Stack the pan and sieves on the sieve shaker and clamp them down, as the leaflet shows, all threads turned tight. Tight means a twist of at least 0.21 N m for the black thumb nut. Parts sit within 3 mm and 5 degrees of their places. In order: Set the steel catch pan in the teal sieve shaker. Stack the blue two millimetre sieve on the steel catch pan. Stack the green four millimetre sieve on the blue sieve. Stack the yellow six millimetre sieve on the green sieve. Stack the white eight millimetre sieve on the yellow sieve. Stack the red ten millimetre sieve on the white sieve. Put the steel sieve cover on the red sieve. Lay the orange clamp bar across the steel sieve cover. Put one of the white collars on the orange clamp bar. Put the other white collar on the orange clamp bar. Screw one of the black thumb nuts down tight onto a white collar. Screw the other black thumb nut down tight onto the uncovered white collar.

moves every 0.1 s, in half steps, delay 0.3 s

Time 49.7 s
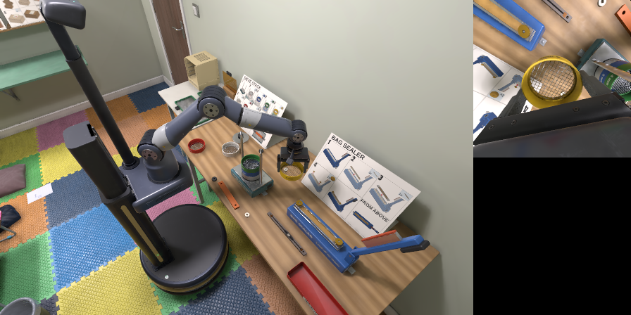C546 R553716438501600500400501510103e474625446

R494500518
R486500543
R470500570500498500500
R455502582500494500500
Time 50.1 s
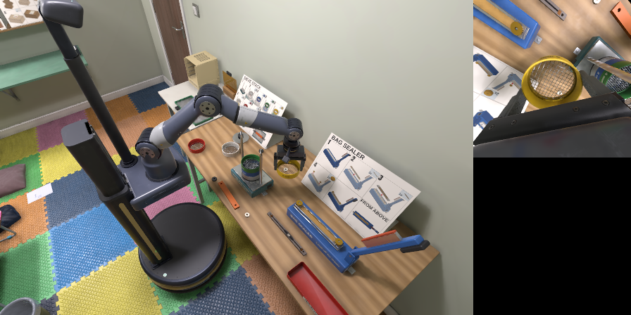C546 R551716439501600500400501510103e473625447

R439500581500488500500
R425500574500484500500
R413500559500484500500
R402502544502482502500
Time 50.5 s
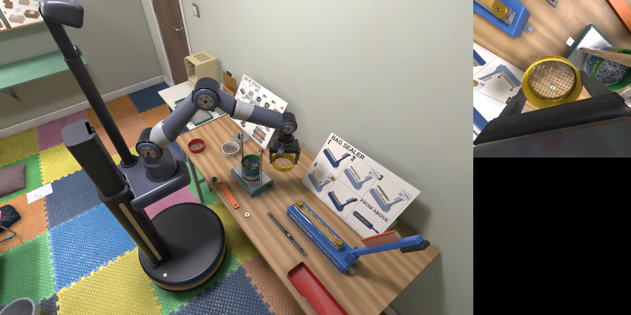C546 R544717455501600500400501506103e467618455

R404504514502484502500
R412506490500486500500
R431506480500488500500
R452506480500492502500
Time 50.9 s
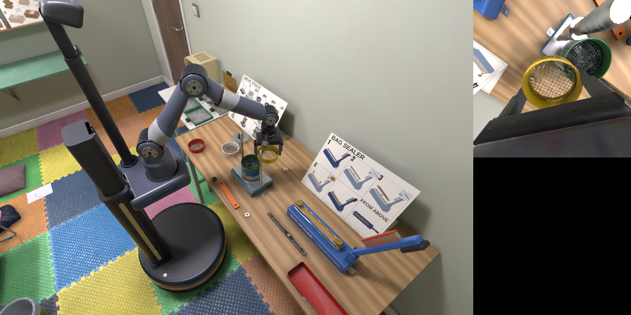C546 R525717466501600500400501494103e456608459

R471504483500496502500
R485502491
hold
hold
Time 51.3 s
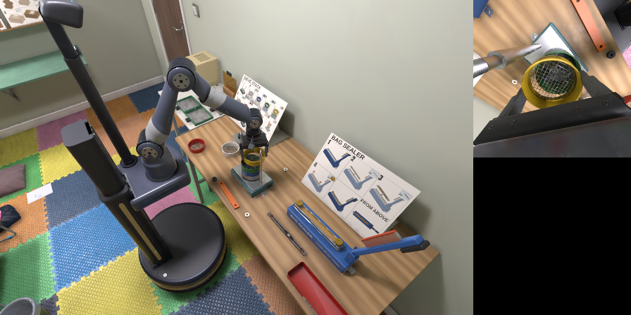C546 R512719462500600500401500486103e450604457

hold
R496504504
R494512505
R495516506
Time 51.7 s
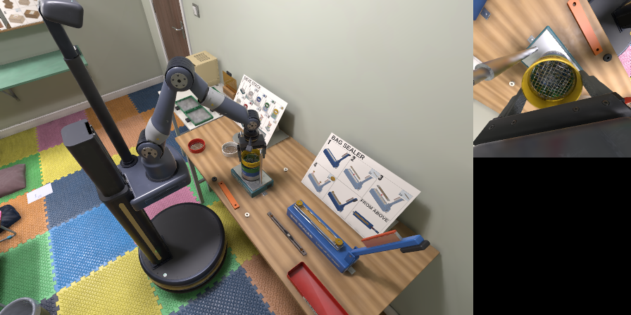C546 R511719462500600500401500486103e450603457

R498516502
R498514500
R498512498
hold
